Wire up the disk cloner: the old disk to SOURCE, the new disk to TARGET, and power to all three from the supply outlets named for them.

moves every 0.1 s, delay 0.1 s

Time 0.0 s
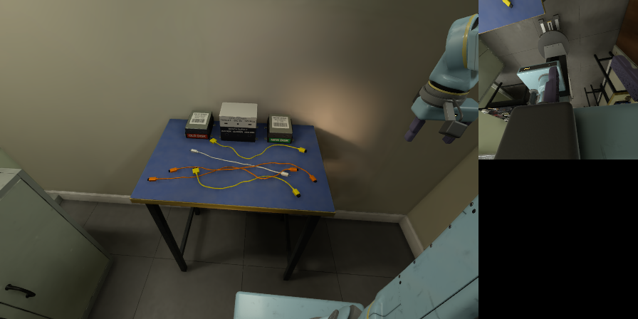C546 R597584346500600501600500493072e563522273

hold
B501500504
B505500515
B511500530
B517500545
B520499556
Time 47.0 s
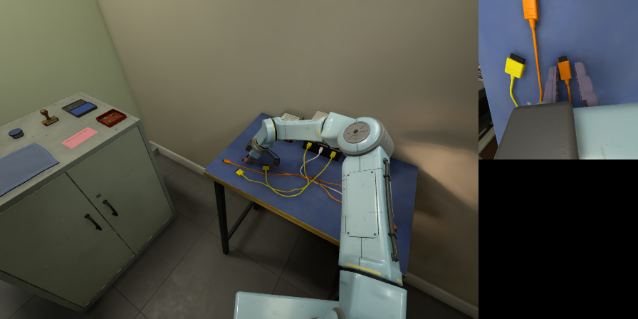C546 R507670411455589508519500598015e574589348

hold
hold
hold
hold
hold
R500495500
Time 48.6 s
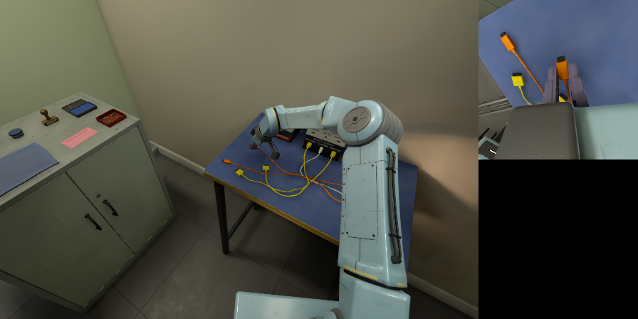C546 R514657421468589532571500570014e565572343

R512497515501526500500
R511498515500526499500
R512498514499526499500
R512498514500526500500
R512497514500526500500
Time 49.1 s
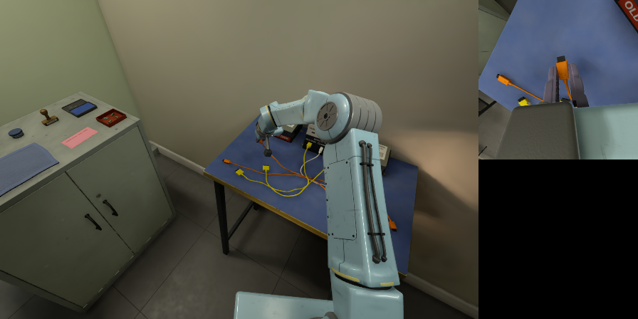C546 R521655430487589543596500528014e550568342

R512497514500527499500
R512496513500526499500
R512496513500526500500
R513496513500526500500
R513497513500526499500
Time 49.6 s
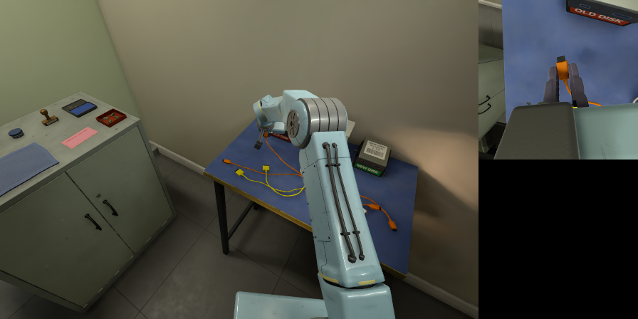C546 R527653437507589545599500483014e538571343

R512498513500525499500
R511509514500518500500
R510519513500509500500
R508517511500504500500
R505509508
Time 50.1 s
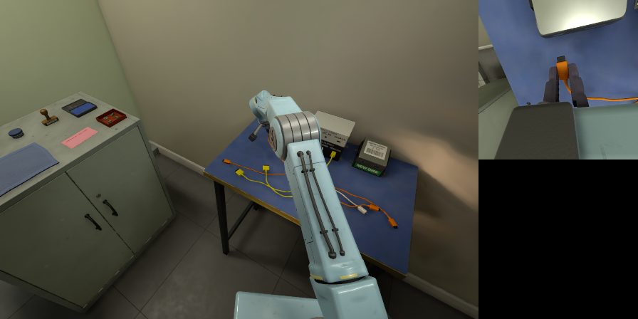C546 R533658444524589538585500448014e532587349

R503503504
hold
hold
hold
hold
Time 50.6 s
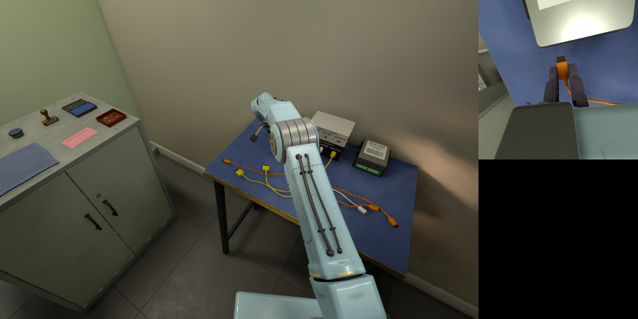C546 R534659446524589539585500447014e533588350

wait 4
R501500504500501500500
R502501507499501501500
R503501507499501501500
R504500506
R503499505
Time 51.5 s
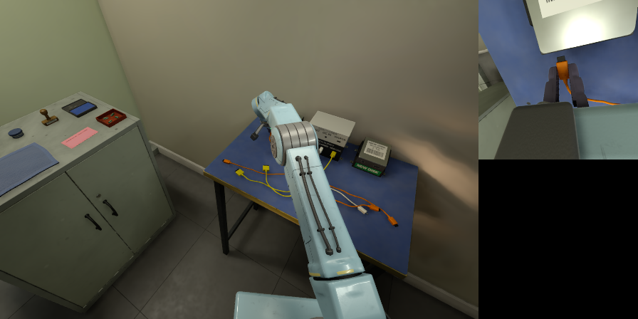C546 R535659448524590537584500446014e534593351

R503500504501500500500
R504500502
R505500501501500499500
R502500503
R499500505501500499500
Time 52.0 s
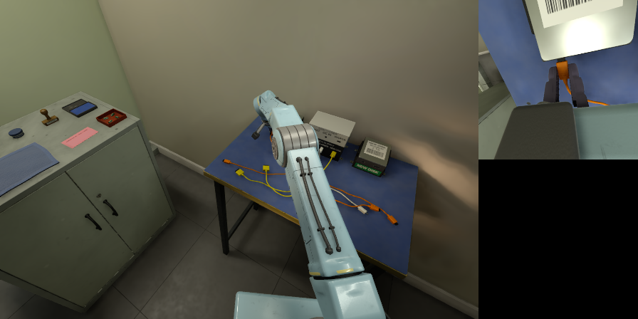C546 R536659450524589538584501446014e535595352

R501500505501500499500
R504500504
R505500505
R505500504
R504500504502500499500
